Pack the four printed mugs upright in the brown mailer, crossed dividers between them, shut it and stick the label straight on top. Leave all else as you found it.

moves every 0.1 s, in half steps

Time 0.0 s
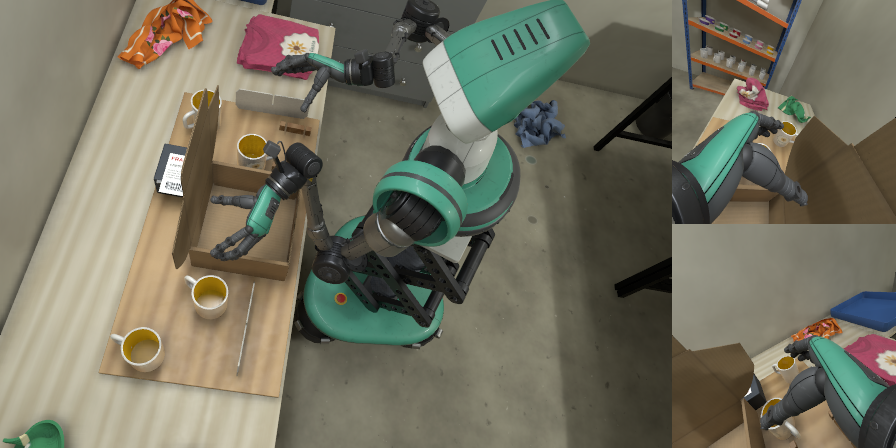C563 R518737453430555455440490579096t515488623i521606624m504606625r487607622l472604602e604739527 L484742361414550492489495599096t515512623i521394624m504394625r487393622l472396602e554792368

hold
hold
Li501500500r500511501l500502501
Li502500500m501500500r500542494l502524507
Li502500500m502500500r502563467l506554496
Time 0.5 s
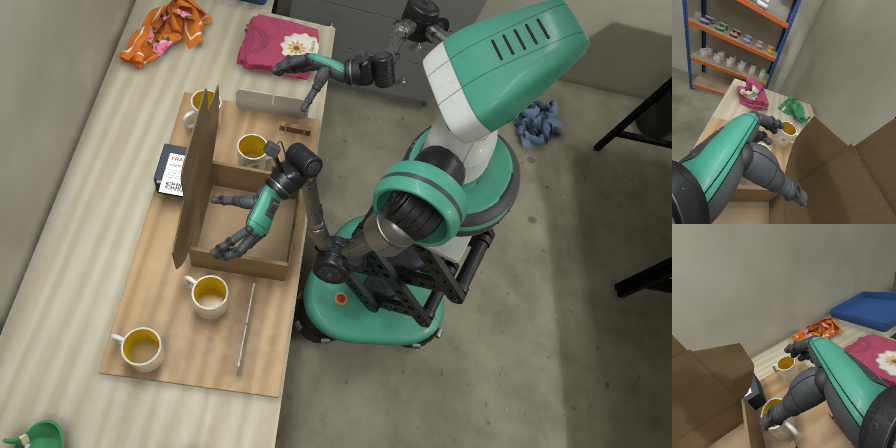C563 R518737453430555455440490579096t515488623i521606624m504606625r487607622l472604602e604739527 L484742361414550492489495599096t515512623i523395624m505394625r487425619l473412608e554792368

Lr503549448l507560468
Ll505537455
Ll501510466
hold
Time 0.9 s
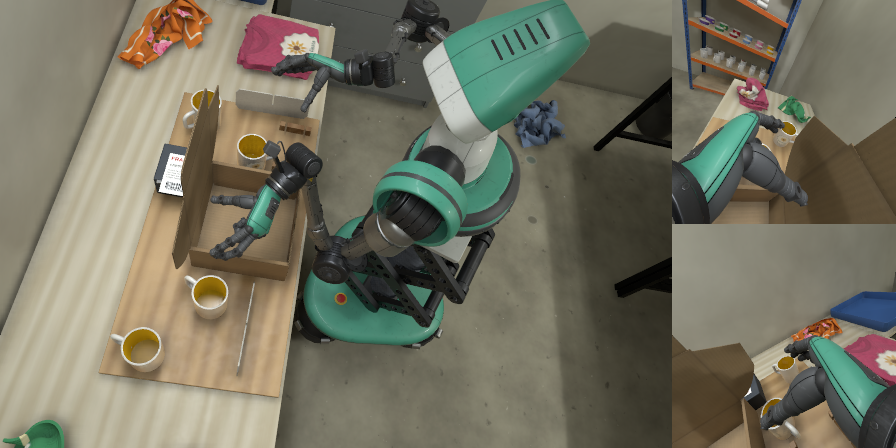C563 R518737453430555455440490579096t515488623i521606624m504606625r487607622l472604602e604739527 L484742361414550492489495599096t515512623i523394624m506394625r490460571l479462564e554792368

Lr500500498l500498495
Lr500499496l501499497
Ri501500500r500489501l500498501
Ri502500500m501500500r500458494l502476507 Lr500500498l500500499
Rm502500500r502437467l506446496 Lr500500499
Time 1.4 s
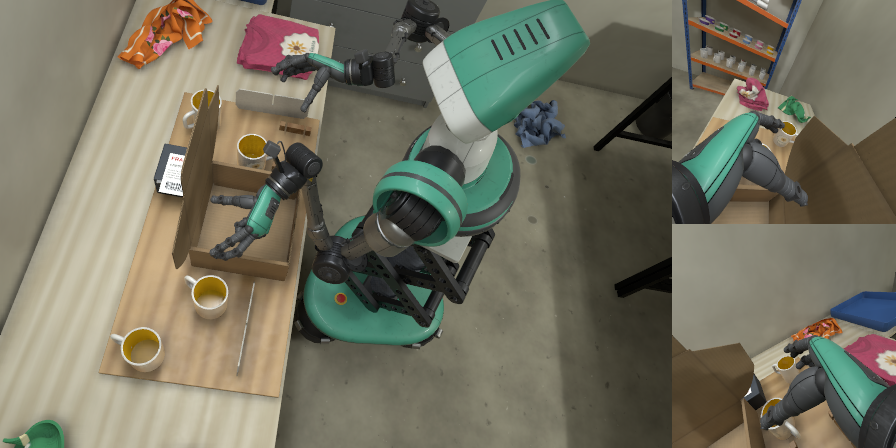C563 R518737453430555455440490579096t515488623i523605624m505606625r487575619l473588608e604739527 L484742361414550492489495599096t515512623i523394624m506394625r490460567l479461560e554792368

Rm502500500r503451448l507440468
Ri501500500l505463455
Rl501490466
hold
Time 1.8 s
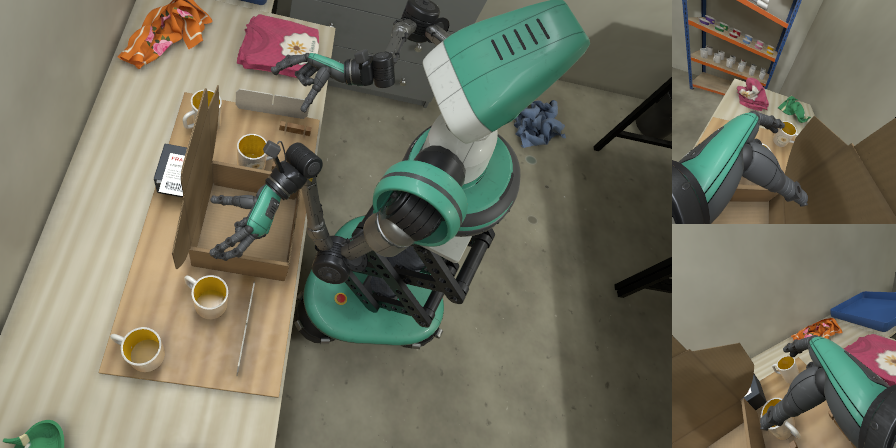C563 R518737453430555455440490579096t515488623i524605624m506606625r490539571l479538564e604739527 L484742361414550492489495599096t515512623i523394624m506394625r490460566l479461560e554792368

Rr500500498l500502495
R500496500r500501496l501501497e499506496 L500496500
R502486499r500501496e501520487 L502486499e502488499
R502474499r500500498l500500499e503522481 L502474499e504474499
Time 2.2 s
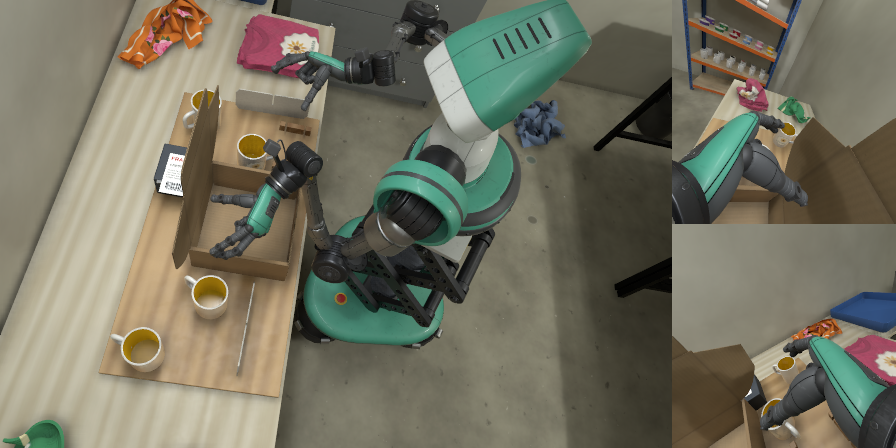C563 R518735453430556454440490579096t515488623i524605624m506606625r490540567l479539560e604741526 L484740361414550492489495599096t515512623i523394624m506394625r490460566l479461560e554791368

R501462498501500502500r500500499e506512476 L502464499501500502500e510462497
R501454498e508502475 L501456498e510454497
R502448499e507494473 L502448499e502448499
R500448500e507490473 L502448499e499448502
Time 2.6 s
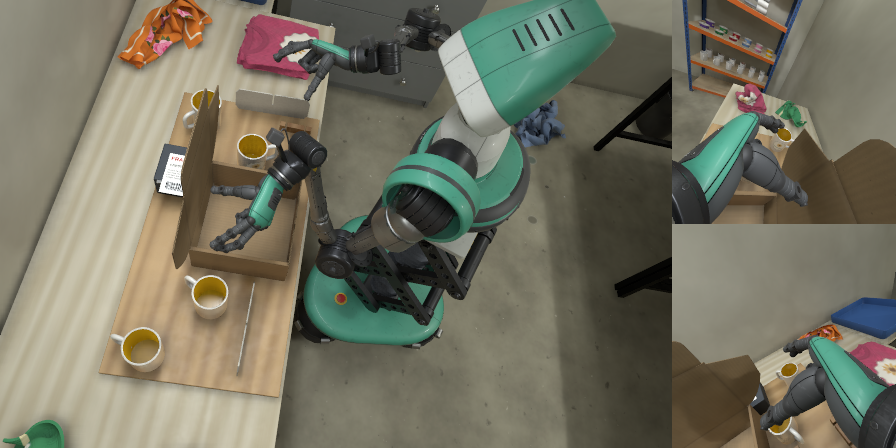C563 R518725453430555455440489579096t515488623i524605624m506606625r490540566l479539560e605741521 L484729361413549492489495599096t515512623i523394624m506394625r490460566l479461560e555782367

R500454500e508484477 L500454500e504452499
R500458500e510480481 L500458500e508454498
R500458500e510478481 L500458500e508454498
R500458500e510478481 L500458500e508454498
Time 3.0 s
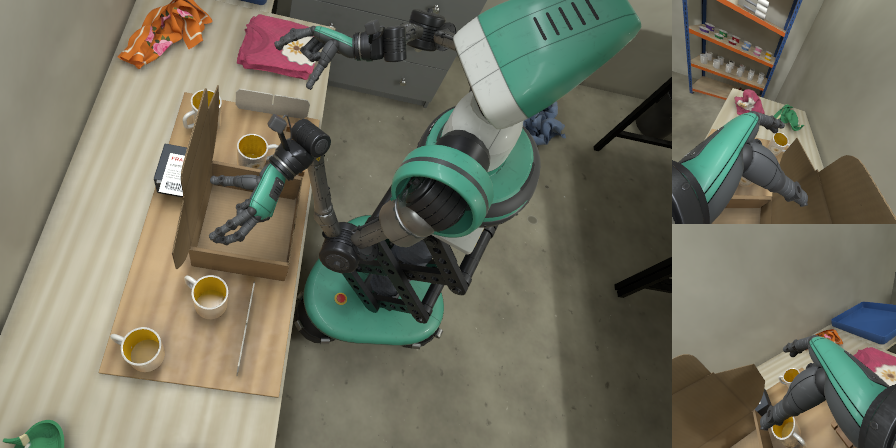C563 R518715453430555455440489579096t515488623i524605624m506606625r490540566l479539560e607737516 L484720361413549492489495599096t515512623i523394624m506394625r490460566l479461560e555772367

R500456500e508476481 L500458500e506454498
R500460500e508476483 L500460500e508456498
R500460500e508476483 L500460500e506456498
R500460500e508476483 L501460502e506456498
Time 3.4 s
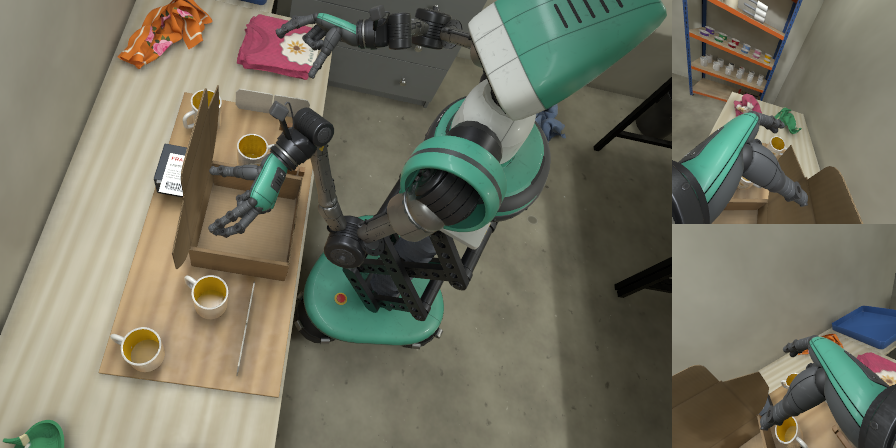C563 R518707453430555455440489579096t515488623i524605624m506606625r490540566l479539560e608732512 L484711361413549492489495599096t515512623i523394624m506394625r490460566l479461560e557762367

R500460500e506476482 L501460502e506456498
R500462500e508476483 L500462500e508458498
R500462500e508476481 L500462500e506456498
R498458501e505476480 L500458500e504456499
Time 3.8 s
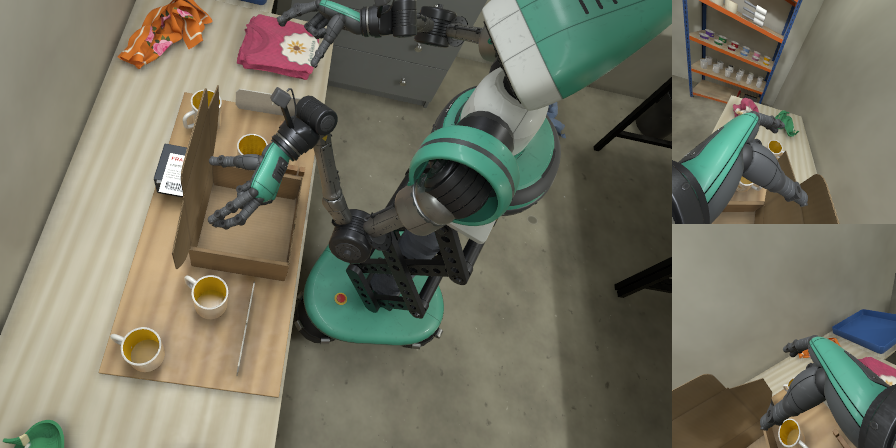C563 R518698453430555455440489579096t515488623i524605624m506606625r490540566l479539560e610727509 L484703361413549492489495599096t515512623i523394624m506394625r490460566l479461560e558753367

R498460501e505476480 L498460501e504456499
R500460500e505478478 L498460501e504456499
R500462500e504480476 L500462500499500498500e504458499
R500462500e503484472 L500460500e504458499
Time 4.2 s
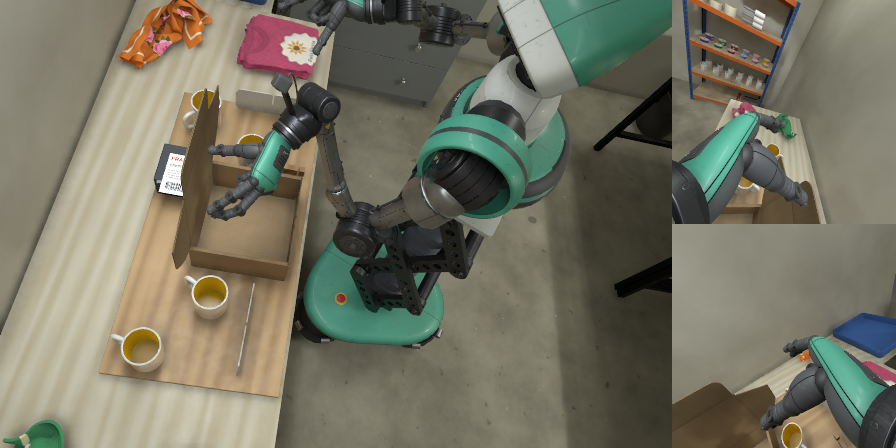C563 R518690453430555455440489579096t515488623i524605624m506606625r490540566l479539560e610722504 L484694361414550492489495599096t515512623i523394624m506394625r490460566l479461560e558744366

R500464500e506486469 L500464500e508460498
R500474500e511490470 L500474500e515464494
R498484501e508502469 L500486500e513478495
R500496500e504512474
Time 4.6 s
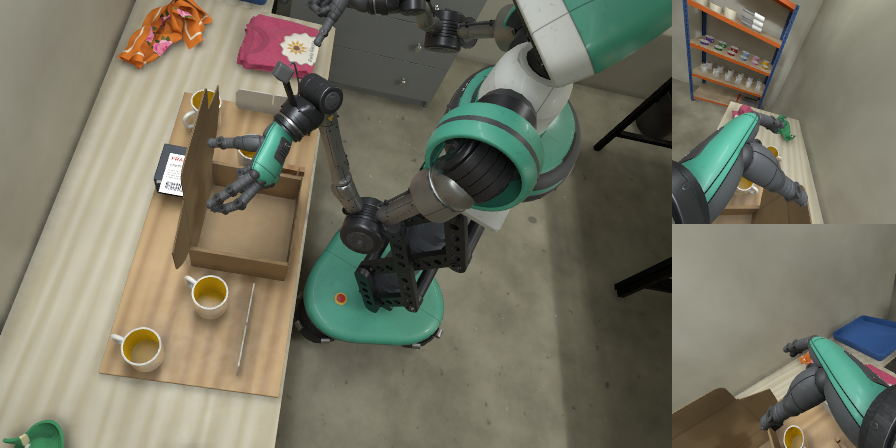C563 R518685453430556455440489579096t515488623i524605624m506606625r490540566l479539560e612720498 L484690361414550492488495599096t515512623i523394624m506394625r490460566l479461560e561736366

hold
hold
hold
hold
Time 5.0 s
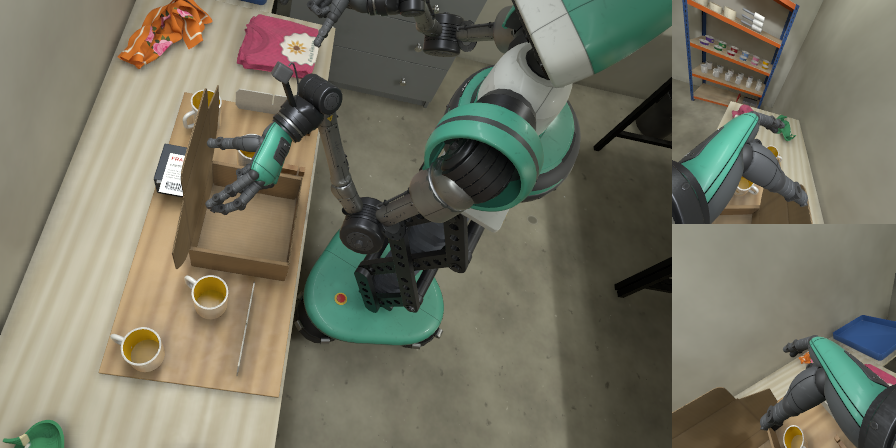C563 R518685453430555455440489579096t515488623i524605624m506606625r490540566l479539560e612722496 L484690361414550492489495599096t515512623i523394624m506394625r490460566l479461560e561737366

B500501502
B500507512
B500516528
B500526544
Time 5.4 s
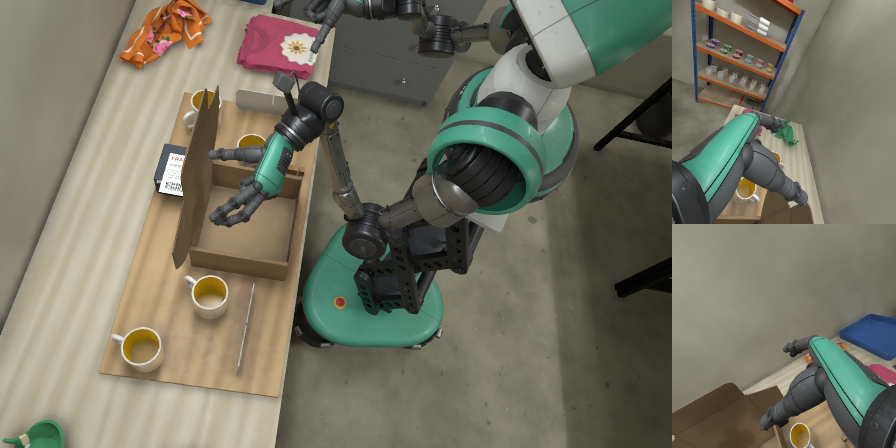C563 R514685445433555451436490576096t515488623i524605624m506606625r490540566l479539560e607722493 L486689352414550487483496598096t515512623i523394624m506394625r490460566l479461560e561737361

B499533557
B498538565
B498541570
B498541571
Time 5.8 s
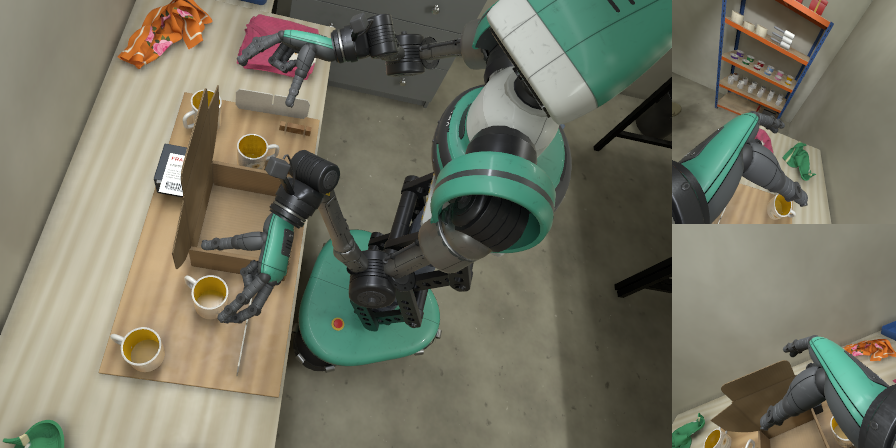C563 R501686407444556439422489562096t515488623i524605624m506606625r490540566l479539560e586722475 L491690309418550471464495593096t515512623i523394624m506394625r490460566l479461560e564737336

B498538567
B499533558
L503496505 B499526547
B500518532
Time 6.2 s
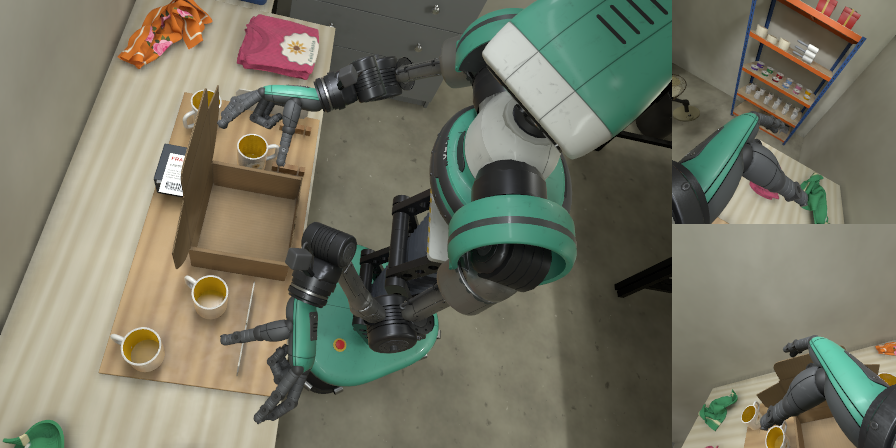C563 R498685375454556431413489549096t515488623i524605624m506606625r490540566l479539560e569722454 L504690277424550459450495587096t515512623i523394624m506394625r490460566l479461560e572737314

B500509515
hold
hold
hold
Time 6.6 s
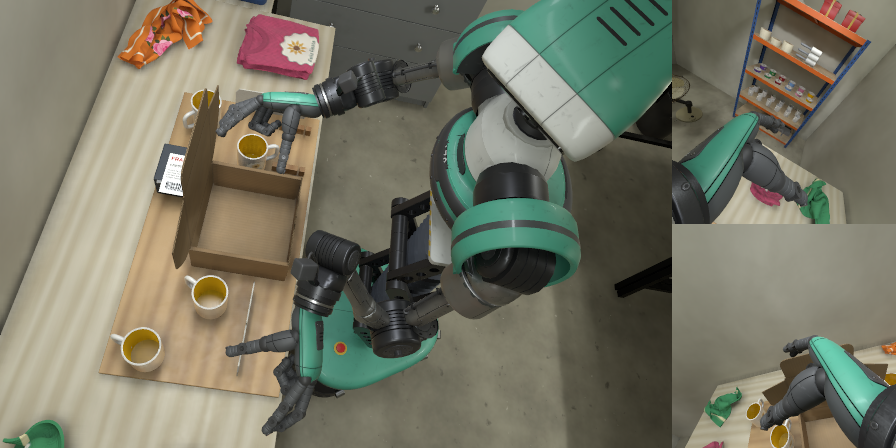C563 R498685374455555430413489548096t515488623i524605624m506606625r490540566l479539560e566722451 L505689276424550458449496586096t515512623i523394624m506394625r490460566l479461560e573737311

hold
hold
hold
hold
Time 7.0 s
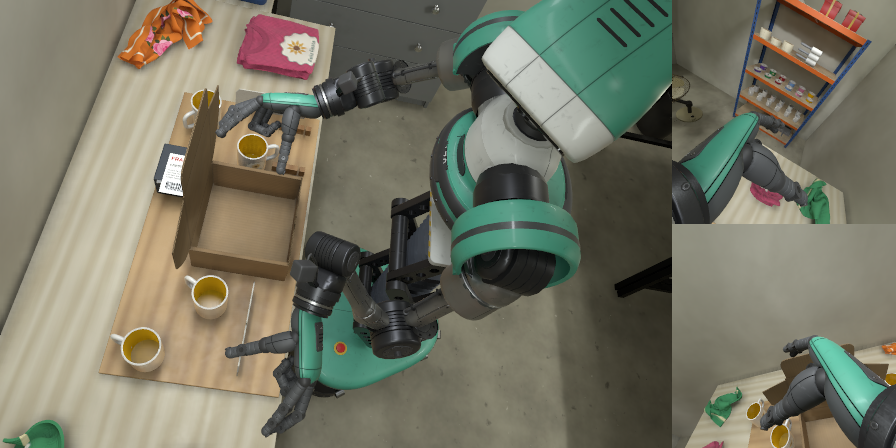C563 R498685372455556430413489548096t515488623i524605624m506606625r490540566l479539560e566722451 L505690275424550458449495586096t515512623i523394624m506394625r490460566l479461560e573736311

hold
hold
hold
R499518521506496500500t500504501i500493501m500496500 L486520504497504497500t500496501i500507501m500504500
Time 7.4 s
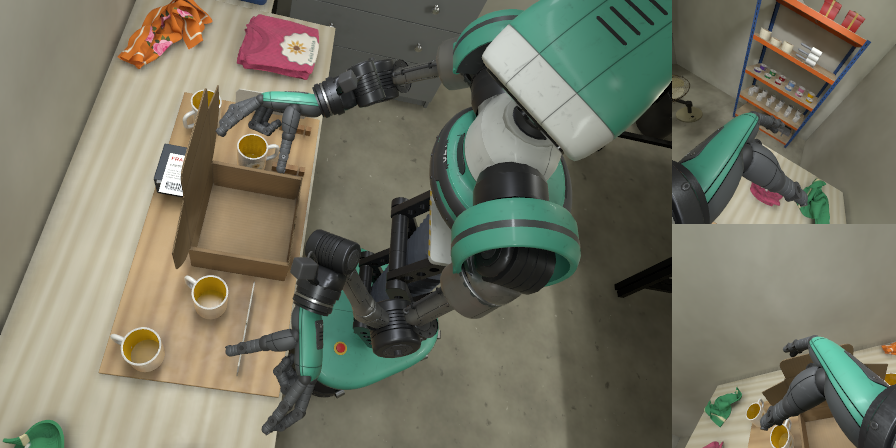C563 R498685373455556430413489547096t515488623i524605624m506606625r490540566l479539560e566722451 L505690276424550458449496586096t515512623i523395624m506394625r490460566l479461560e573736311

R497540544513488501500t500510501i500487501m500490500 L472544511494508491500t500490501i500513501m500510500
R501556568524478498500t500511501i500486500m500488500 L465566524488516485500t500489501i500514501m500512500
R507564583534470495500t500513500i500489500m500488500 L466576536480524478500t500487500i501511500m500512500e558518485
R513566590542464493500t500512500i500488500m500488500 L472584544473532470500t500488500i501511500m500512500e569514472
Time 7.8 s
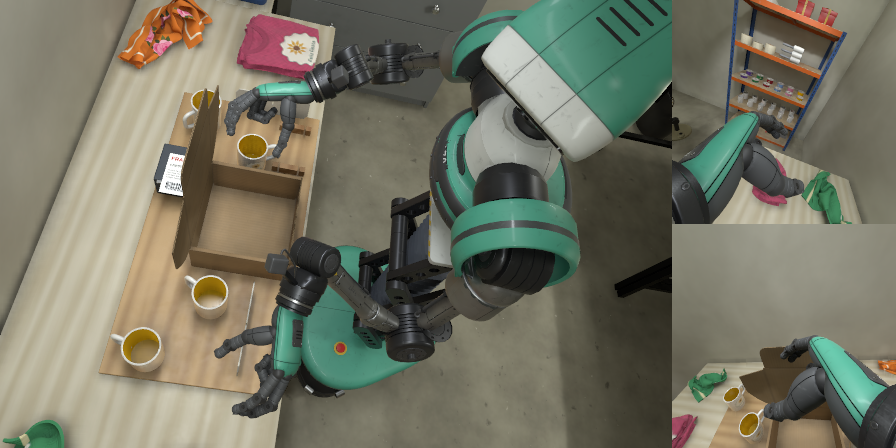C563 R499699389468570436406483529072t515503624i524588625m506591625r490540566l479539560e575722467 L497705281426555462462512592072t515497624i524412626m506409625r490460566l479461560e582740310

R517566589546458492500t500512500i500487500m500488500 L484584548470536462500t500488500i500511500m500512500e569508463
R522564585547456492500t500513500i500488500m500488500 L494578549467540461500t500487500i500511500m500512500e566502460
R526564584549454491500t500511500i500488500m500488500 L501574549467542459500t500489500i500512500m500512500e561498457
R529564586547452492500t500510500i500488500m500488500 L505572550469542459500t500490500i500513500m500512500e551494458
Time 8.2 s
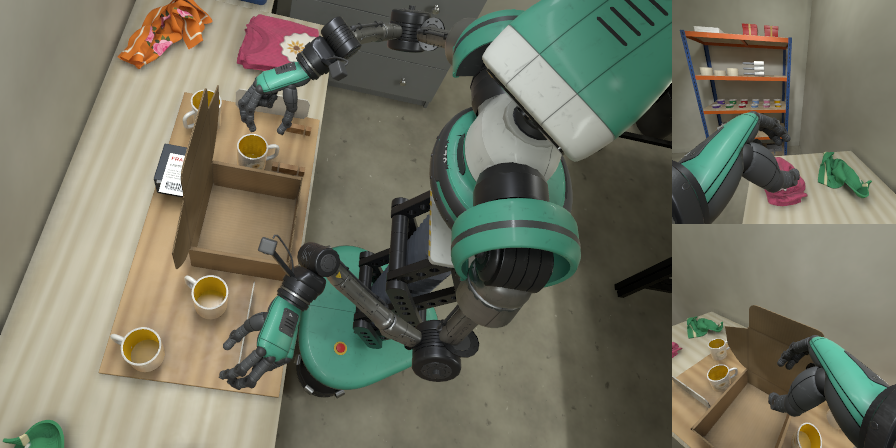C563 R505713408490590458401485491041t515518624i524571625m506576625r490540566l479539560e585712485 L497722292434568468497541591042t515482624i524427626m506424625r490460566l479461560e595741302

R529562588544452495500t500509500i500495500m500488500 L505570552470542456500t500491500i500506500m500512500e541490460
R531564587539454500500t500509500i500496500m500495500 L504574555472542456500t500491500i500505500m501505500e530488463
R530564585536454503500t500503500m500496500 L504574557474542455500t500497500m501504500e519486468
R532568585531454506500t500504500m500498500 L505574559476542455500t500496500m500502500e509488473
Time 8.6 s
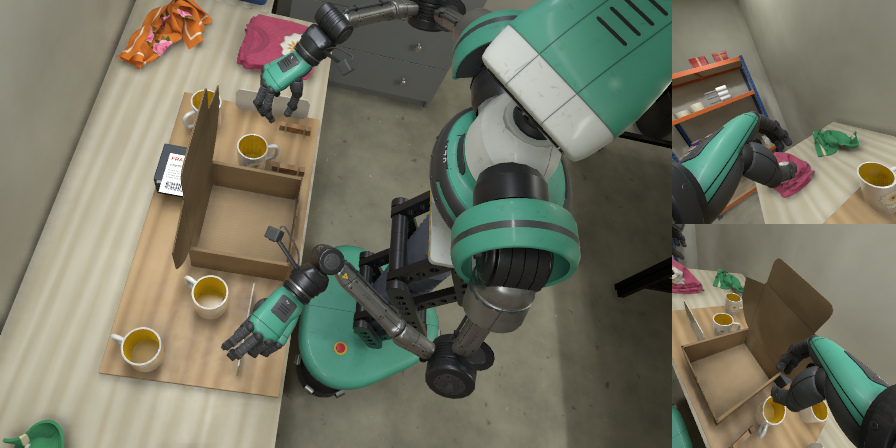C563 R511727427500599483410492456025t515526624i524566626m506567626r490540566l479539560e596703496 L499738304449581471539552576026t515474625i524434626m507433625r490460566l479461560e602738294

R533566586526454512500t500505499i500497499m500496499r500500499l500500499 L505572559476542455500t500497499i500503499m500503499
R533566588523454517500t500502500i500499500m500499500r499500500l501500500 L505572561476542455500t501491498i499505499m500505499r500500498l500500498
R534566590522456519500i500501500r499500500 L506568564476544455500t500499500i500499500m500501500r499500500l501500500
R536568590519456524500r500500501 L507564566476544455500i500498501m500499501r500500501
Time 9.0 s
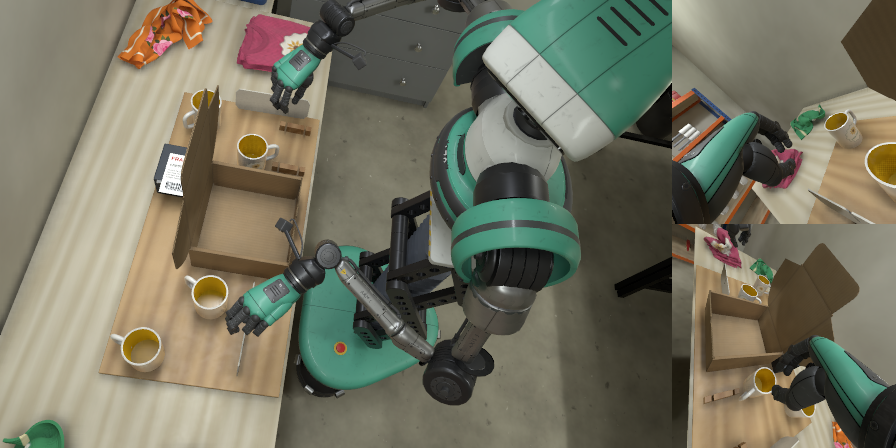C563 R518742447490600498430492429022t515528624i524565625m506565625r490540566l479539560e611691504 L501754317468589468575544548018t516469624i524436625m506437625r490460566l479461559e601737291

R537566587518456528500i500501500 L507562566478544456500r500500501l500500501
R531560579516462529500 L507554560480540462500i500499500
R526552568513468528500 L507546550481534468500e473498501
R524548562513470526500r500500499 L508542546484530471500
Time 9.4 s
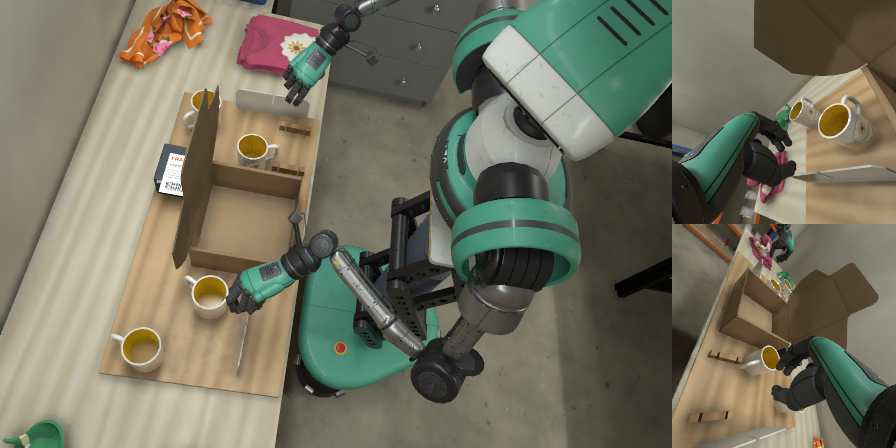C563 R524754463470595504453489412022t515528624i524566625m506565625r490540567l479539560e618674507 L503765329483590461595526519022t515471624i524434626m507435626r490460566l478461560e595737292

R522548560513470528500 L507542542484530471500
R522548560513472528500 L507544542484530471500
R519544557513474528500 L505540536487528474500
R513534540509480520500 L504528524492518484500
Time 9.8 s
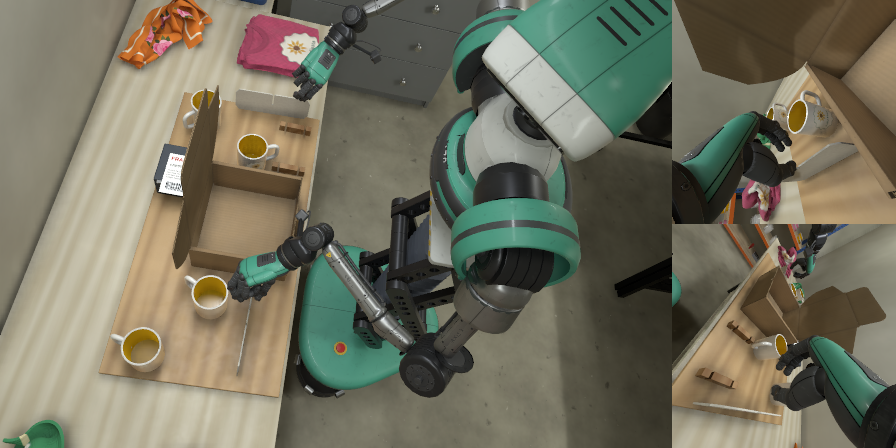C563 R528763476452588506473491404022t515528624i524566625m506565625r490540566l479539560e619670507 L505774337492588454600508497022t515471624i524434626m507435626r490460566l478461560e590737294

R506524523505486513500 L501514510496510493500
R505520513504490509500 L501510504499506496500
R505518513504492509500 L500510500499504496500
R504518515506492509500 L500510500497504497500
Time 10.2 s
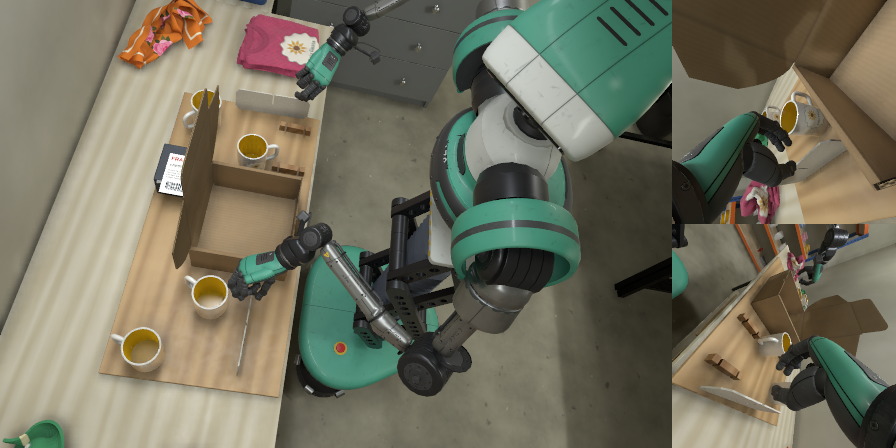C563 R529768479445584505481493402022t515528624i524566625m506565625r490540566l479539560e620673507 L505776337493588452600504493022t515471624i524434626m507435626r490460566l478461560e589737295

R504518515506492509500 L501508502497504497500
R504520515504490507500 L501508504497504495500
R504520514504490507500 L501508504497504495500
R502522516504492507500 L501508504497504497500
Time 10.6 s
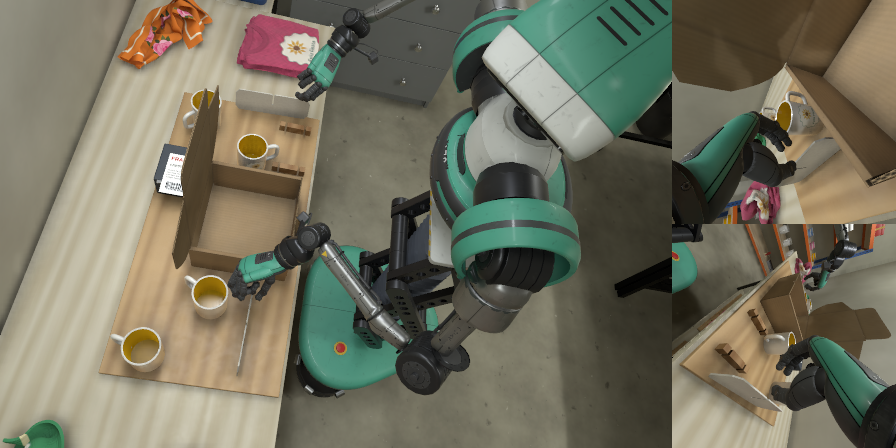C563 R529772483440580504488496401022t515528624i524566625m506565625r490540566l479539560e619676507 L505778338494587450599501490022t515471624i524434626m507435626r490460566l478461560e589737295

R500534516507490511500e511544495 L501506502
R499544519509488512500e520570489
R502540516508492508500
R501516512
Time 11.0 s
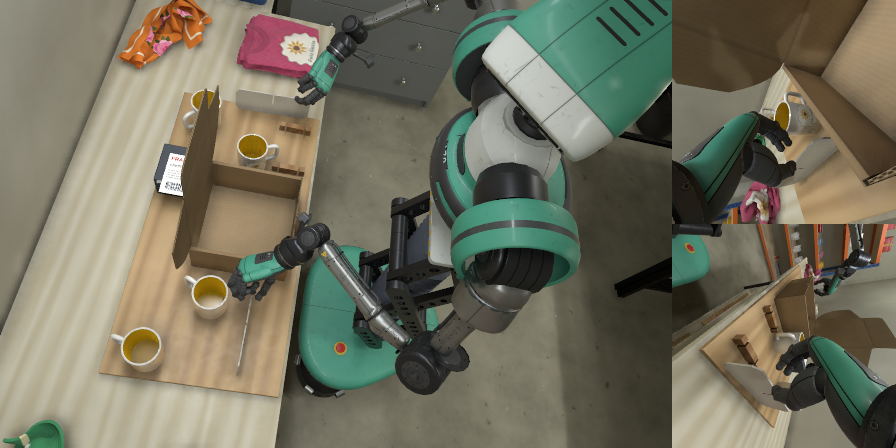C563 R529779486436576504494500400022t515528624i524566625m506565625r490540566l479539560e622687505 L505779338494586450599501489022t515471624i524434626m507435626r490460566l478461560e588737296

hold
hold
L500500500
hold
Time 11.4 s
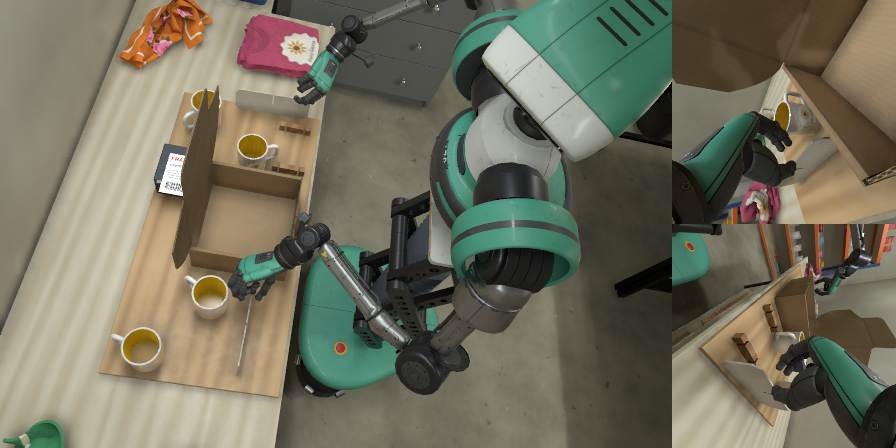C563 R529779486436576504494500400022t515528624i524566625m506565625r490540566l479539560e622687505 L505779338494586450599501489022t515471624i524434626m507435626r490460566l478461560e588737296

R498506501 L501506498
R495518503502500499500e504530493 L502518491501500498500
R491528504504500499500e507548486 L501528487
R490528503e506548484 L501530487501500498500
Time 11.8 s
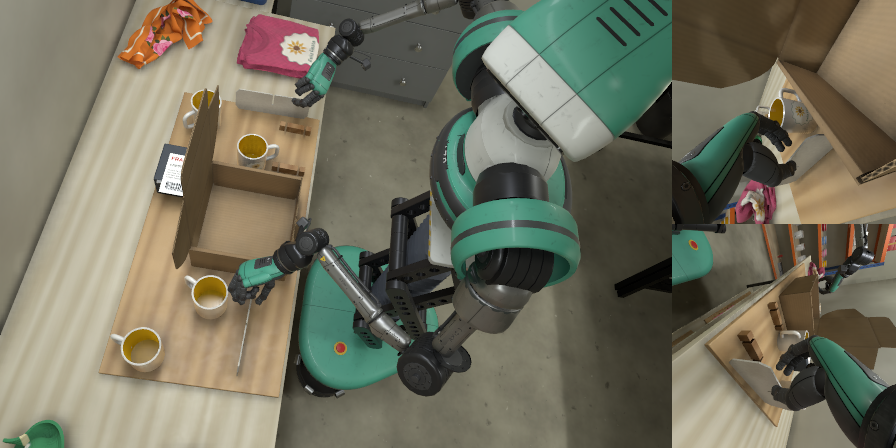C563 R527783486436577505494502400022t515528625i524566625m506565625r490540566l479539560e623693503 L505783337495587451599499489022t515471624i524434626m507435626r490460566l478461560e589737295

R490524503e502540485 L501528489
R494522502e501534487 L502526491
R496516501 L501518496
hold
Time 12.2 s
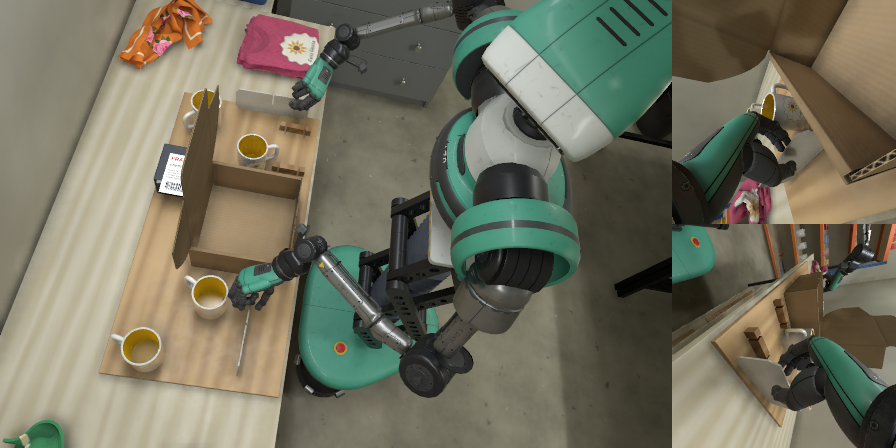C563 R526787487436577505494502400022t515528624i524566625m506565625r490540566l479539560e623700501 L506788335496587451599499489022t515471624i524434626m507435626r490460566l478461560e590737294

hold
hold
R499500498
Rt500503500i500498500m500497500 Lt500498500i500503500m500503500
Rt500506500i500495500m500495500 Lt500495500i500506500m500506500
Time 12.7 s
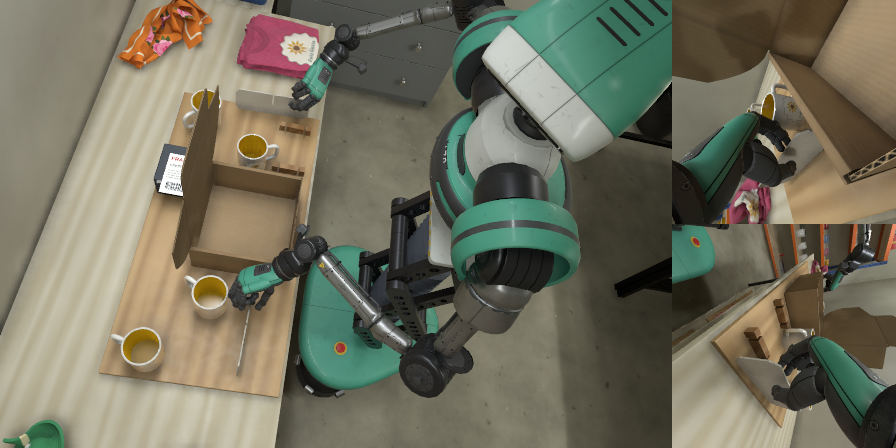C563 R526787486436577505494502400021t515528625i524565625m506565625r490540566l479539560e623700500 L506788335496587451599499489021t515471624i524435626m507436626r490460566l478461560e590737294

Rm500495500
Rt500505500i500495500m500495500 Lt500496500i500506500m500506500
Rt500505500i500495500m500495500 Lt500496500i500506500m500506500
Rt500505500i500495500m500495500 Lt500496500i500506500m500506500
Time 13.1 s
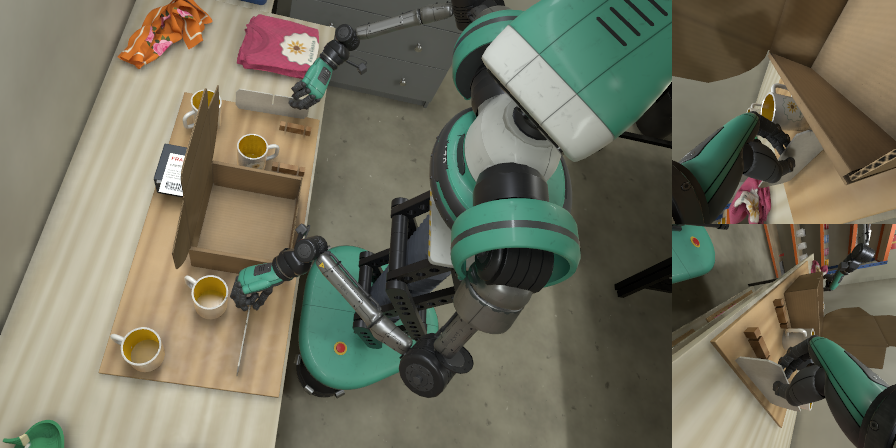C563 R526787486436577505494502400008t515535625i524559625m506558626r490540566l479539560e623700500 L506787335496587451599499489007t515465624i524443626m507444626r490460566l478461560e590737294

Rt500505500i500495500m500494500 Lt500496500i500506499m500506499
Rt500505500i500495500m500494500 Lt500496500i500505499
Ri500496500m500498500 Lt500498499i500502499m500502499
Rt500508497i499497499m500497498l500500499 Lt501490497i499504499m499504498r500500498l500500498
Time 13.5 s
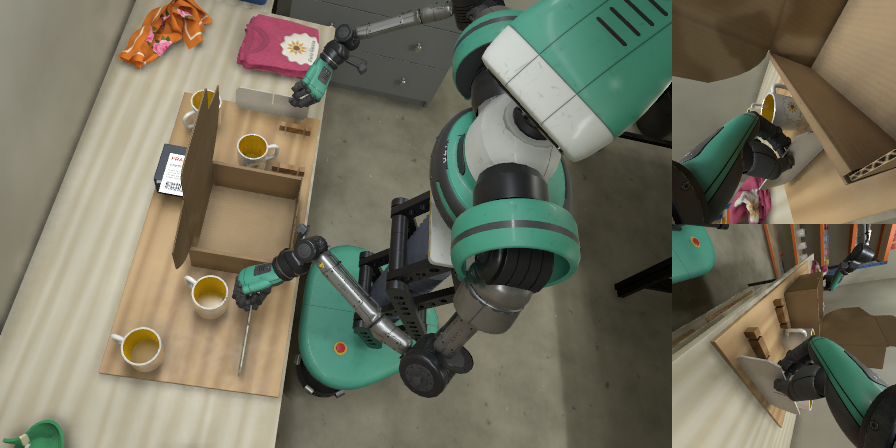C563 R526787486436577505494502400000t515538625i524554626m506553626r490540566l479539560e623700500 L506787335495587451599499489001t515463625i524448625m507448626r490460566l478461560e590737294

Rt501516494i498494497m500494496r500500497l500500497 Lt501483493i498507497m499508496r500500497l501500497
Rt502521490i497491495m499491494 Lt502481492i497509496m499509495r500500497
Rt502519492r500500497l501500497 Lt502481493i497510496m499510495r500500497l501499497
Rt502520492i498490496m499489495r500500497 Lr500500497
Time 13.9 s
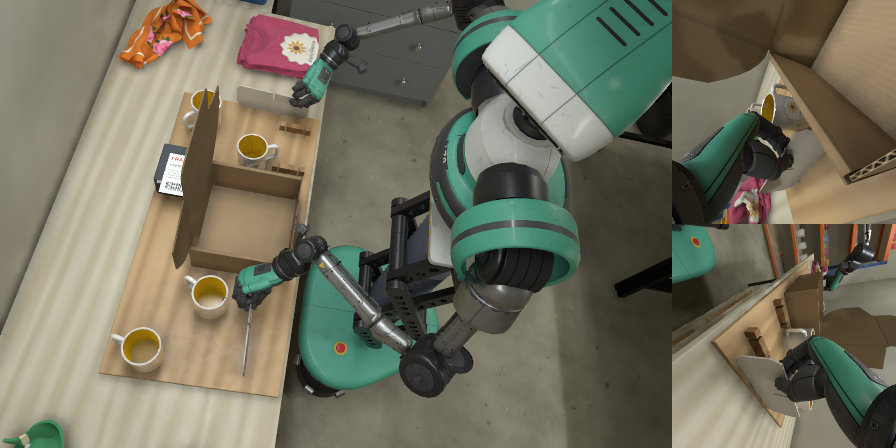C563 R526787486436577505494502400000t515541624i523554625m506553625r490540563l479539557e623700500 L506788335496587451599499489000t515461624i524448625m507448625r490460563l479460556e590737294

Rt502519492r500500497l501501498 Lt502482493r500500497l500500498
Rr500500497l500500498 Lr500500497l500500498
hold
Rr500501497l500500498 Lr500499497l500499498
